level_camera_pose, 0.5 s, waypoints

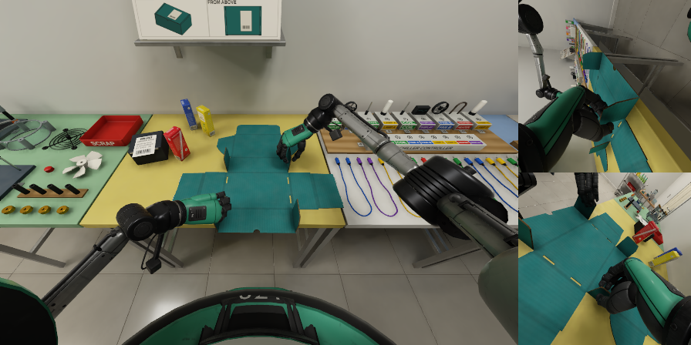R 116 477 460, 1 100 0, -99 1 -12, 14, tips 15 33 124, 21 61 125, 4 63 125, -12 63 122, -28 65 109. L -129 480 260, 1 75 66, -100 -2 4, 17, tips 15 -31 125, 21 -62 126, 4 -63 126, -12 -64 122, -28 -65 110. Base. Head 0 48. Camera 1393, 0 77 64, 100 0 0
R529619365501600500401501488014t500500500i500500500m500500500r500500500l500500500 L468620315501575566400498504017t500500500i500500500m500500500r500500500l500500500 B500500500 E500500

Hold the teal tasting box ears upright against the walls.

R529619365501600500401501488000t500507501i500490501m500490500r500489500l501489500 L468620315501575566400498504000t500490500i500512500m500511500r500510500l500511500 B500501500
